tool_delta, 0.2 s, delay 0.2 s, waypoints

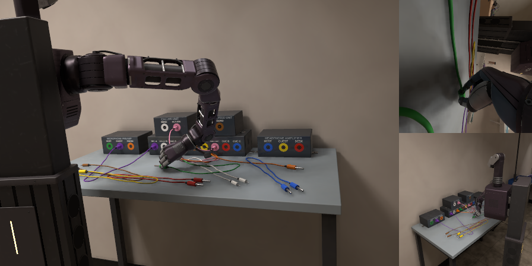R -161 347 1200, -61 62 49, -63 0 -78, 2, tips 10 29 103, 15 50 104, 5 37 58, -8 34 52, -18 33 47. Base. Camera 363, -2 19 98, 100 8 0

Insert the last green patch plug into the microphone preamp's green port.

R478500483500500500498t505507498i499492497m500500497r500500497l500500497 B500500500
